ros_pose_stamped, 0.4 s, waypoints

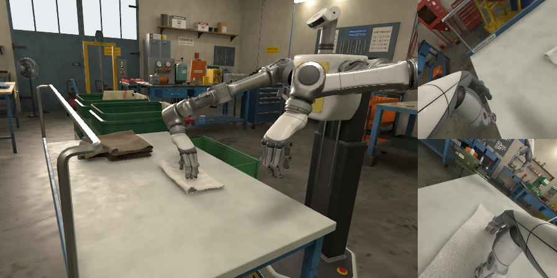R 701 58 828, 0 2 -100, -17 99 2, 82, tips 11 2 134, 25 100 136, 7 100 135, -11 100 132. L 575 467 984, -25 -6 -97, -94 -24 25, 30, tips 15 -28 135, 24 -73 135, 7 -73 135, -11 -74 131. Base. Camera 993 1029 1236, -35 -90 -26, -94 35 4
right_pose: {position: {x: 0.7006, y: 0.0580, z: 0.8277}, orientation: {x: 0.085, y: -0.996, z: -0.008, w: 0.000}}
right_gripper: {position: 0.0816}
right_thumb: {thumb_x: 0.0106, thumb_y: 0.0021, thumb_z: 0.1342}
right_index: {index_x: 0.0250, index_y: 0.0999, index_z: 0.1358}
right_middle: {middle_x: 0.0069, middle_y: 0.0999, middle_z: 0.1354}
right_ring: {ring_x: -0.0114, ring_y: 0.1004, ring_z: 0.1315}
left_pose: {position: {x: 0.5755, y: 0.4672, z: 0.9839}, orientation: {x: 0.783, y: -0.608, z: -0.079, w: 0.101}}
left_gripper: {position: 0.0297}
left_thumb: {thumb_x: 0.0147, thumb_y: -0.0275, thumb_z: 0.1345}
left_index: {index_x: 0.0245, index_y: -0.0735, index_z: 0.1350}
left_middle: {middle_x: 0.0066, middle_y: -0.0735, middle_z: 0.1353}
left_ring: {ring_x: -0.0110, ring_y: -0.0736, ring_z: 0.1315}
base: {forward: 0.0000, left: 0.0000, turn_left: 0.000}

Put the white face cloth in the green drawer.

right_pose: {position: {x: 0.6999, y: 0.0582, z: 0.8216}, orientation: {x: 0.085, y: -0.996, z: -0.008, w: 0.000}}
right_thumb: {thumb_x: 0.0104, thumb_y: 0.0022, thumb_z: 0.1342}
right_index: {index_x: 0.0250, index_y: 0.1001, index_z: 0.1358}
right_middle: {middle_x: 0.0068, middle_y: 0.1001, middle_z: 0.1354}
right_ring: {ring_x: -0.0115, ring_y: 0.0994, ring_z: 0.1315}
left_pose: {position: {x: 0.5755, y: 0.4673, z: 0.9838}, orientation: {x: 0.783, y: -0.608, z: -0.079, w: 0.101}}
left_gripper: {position: 0.0294}
left_thumb: {thumb_x: 0.0150, thumb_y: -0.0282, thumb_z: 0.1341}
left_index: {index_x: 0.0246, index_y: -0.0730, index_z: 0.1350}
left_middle: {middle_x: 0.0067, middle_y: -0.0730, middle_z: 0.1353}
left_ring: {ring_x: -0.0110, ring_y: -0.0735, ring_z: 0.1315}
base: {forward: -0.0002, left: 0.0000, turn_left: 0.000}
